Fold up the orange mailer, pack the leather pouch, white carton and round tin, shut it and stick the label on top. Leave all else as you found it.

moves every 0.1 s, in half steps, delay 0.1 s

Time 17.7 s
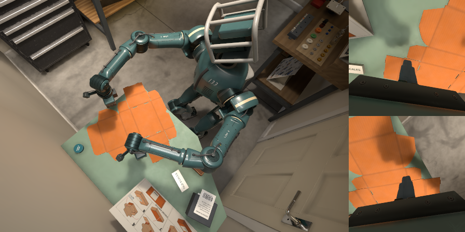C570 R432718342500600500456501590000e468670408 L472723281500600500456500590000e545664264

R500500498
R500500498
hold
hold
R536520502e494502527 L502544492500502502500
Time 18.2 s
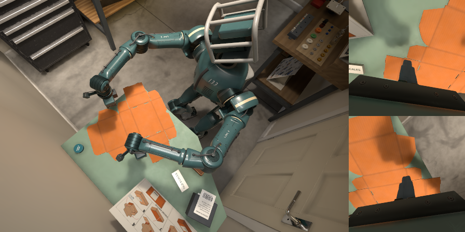C570 R432718342500600500456500590000e468670407 L472723281500600500456500590000e545664264

R573542504498502500500e487508548 L503588486500504502500
R593552505496502499500 L505606485500506500500
R591550504497502497500 L502590490
R591550504495502497500 L501572496
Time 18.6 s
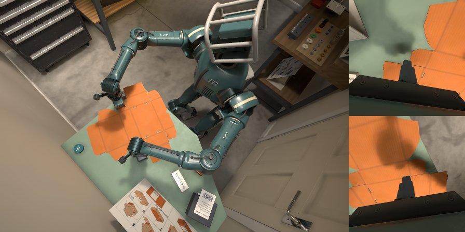C570 R444725342500600499457501590000e467672415 L473737279500600500458500591000e546670263

R591552504 L498554502
R591552504497502497500e496520516 L497530503
R587550503497502497500e498516508
R567548503497502497500 L500508502
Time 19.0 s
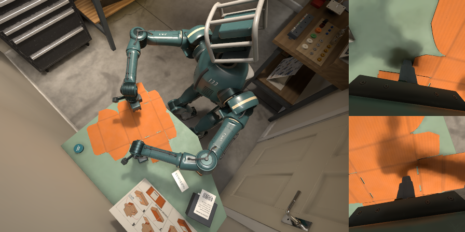C570 R463736343501600496458504591000e465677420 L473748278500600500459500591000e545676263

R545548502
R521544499
R506542499
R498528500
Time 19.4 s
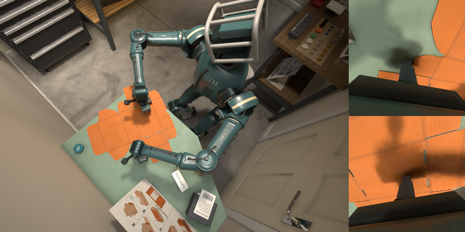C570 R473745343502600494459506591000e465681421 L473748278500600500459500591000e544676263

hold
hold
R498524500 L496504516
R498526500 L492502527
